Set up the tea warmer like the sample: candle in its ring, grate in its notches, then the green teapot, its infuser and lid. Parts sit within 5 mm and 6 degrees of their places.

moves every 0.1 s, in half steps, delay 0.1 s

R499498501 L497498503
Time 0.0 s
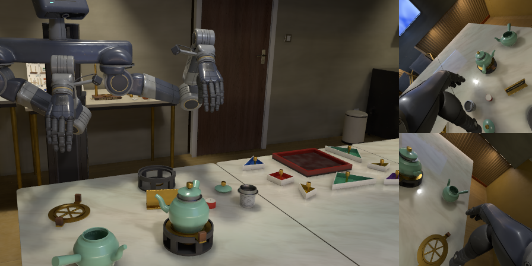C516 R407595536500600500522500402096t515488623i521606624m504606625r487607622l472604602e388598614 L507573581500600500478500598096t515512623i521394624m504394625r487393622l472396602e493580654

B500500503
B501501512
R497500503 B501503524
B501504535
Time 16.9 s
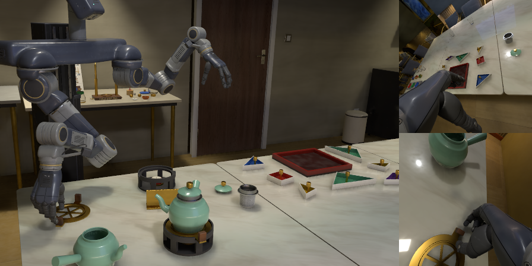C516 R402646520501593537495537407020t515522624i515570625m506544574r490540566l478539560e415621592 L519573693500600500417500556096t515512623i521394624m504394625r487393622l472396602e459580736

R498520498t500502500i500497500
R498514498t500503500
Rt500501500i499500500
R498502500t500506499i500494499m500500499r500501499l500501499
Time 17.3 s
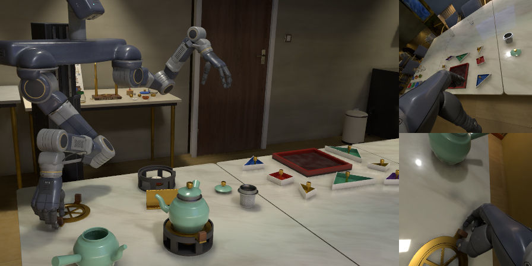C516 R402651519502593537495537407017t515524624i516568625m506544574r490540566l479539560e413622594 L519573693500600500417500556096t515512623i521394624m504394625r487393622l472396602e459580736

Rt500502500i500499500m500500501r500501500l500501500
Rt500504499i500495499m500500499
Rt501509498i501490497m500500497r500500498l500500498
Rt500499501i500502501m500500501r500499500l500499500
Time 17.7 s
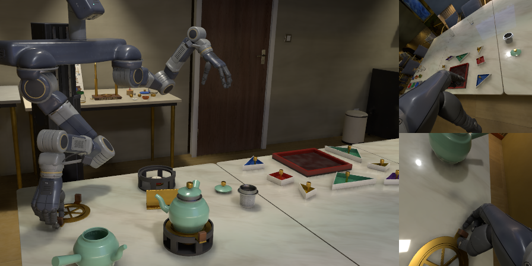C516 R402651519501593537495537407013t515527624i516566625m506544574r490541566l479540559e413622594 L519573693500600500417500556096t515512623i521394624m504394625r487393622l472396602e459580736

Rm500500501
Rt499495502i499507502
R498502500t500498500
hold
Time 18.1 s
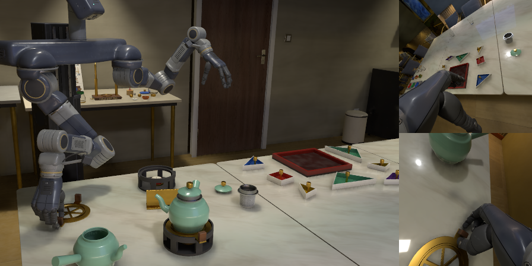C516 R402651519501593537495537407014t515526625i515566625m506544574r490540566l478539559e413622594 L519573693500600500417500556096t515512623i521394624m504394625r487393622l472396602e459580736

hold
Ri499502500
hold
Rt500505500i500496500
R496502500502500498500t500504500
R496504500t500504500i500495500
Rt500504500i501495500
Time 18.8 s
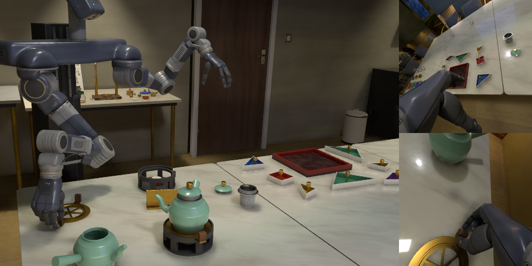C516 R402651520502593538495538407009t515530624i515563625m506544574r490540566l478539559e413622594 L519573693500600500417500556096t515512623i521394624m504394625r487393622l472396602e459580736

Ri501496500
Rt500503500i501496500
R498502500t500499500i500498500
Rt501511497i501489496m500500499r500501499l501501499
Rt502523491i503478490m500500497r500500497l501501498
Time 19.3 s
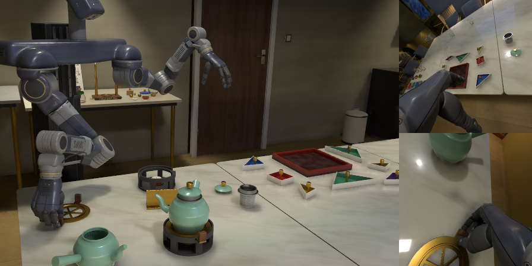C516 R402652520502593537495538407005t515531624i516559626m506544574r490540566l478539559e413623594 L519573693500600500417500556096t515512623i521394624m504394625r487393622l472396602e459580736

Rt504532486i506471485l501501497
Rm500500497r500500497
Rm500500497r500500497l501500498
Rt506530486m500500497r500500497l500500498
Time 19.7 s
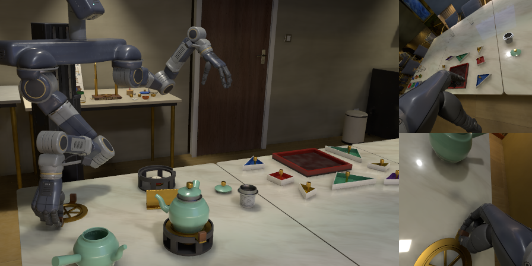C516 R402652520502593537495537407001t513534624i517556624m506544570r490540562l479540556e413623594 L519573693500600500417500556096t515512623i521394624m504394625r487393622l472396602e459580736

Rt509531486m500500497l500500498
Ri505474487m500500497r500501497l500500498
hold
Rm500500497r500501497l500501498
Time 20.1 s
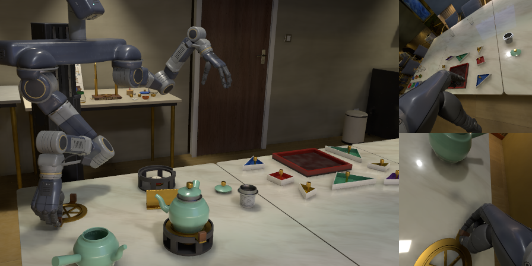C516 R402652520502593537496537407001t512534624i517556624m506544567r490540559l479540554e413623594 L519573693500600500417500556096t515512623i521394624m504394625r487393622l472396602e459580736

R498496500
R498488500
R500476502502496500500m500501498r500501499l500501499
R506462506502488500500
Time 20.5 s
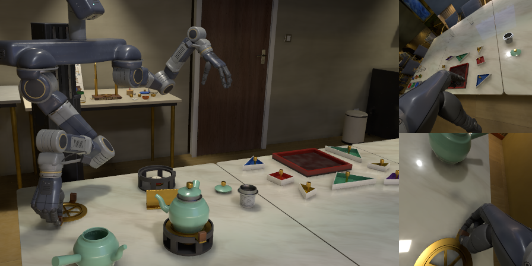C516 R402650520502593537496537407001t513534624i517556625m506544564r490541557l478541552e413622594 L519573692500600500417500556096t515512623i521394624m504394625r487393622l472396602e459580736

R516456520502480500500
R530454536502470500500t508531486r499501499l500501499e516486512
R546456548502464500500e532468532
R555462555504460500500e543450552
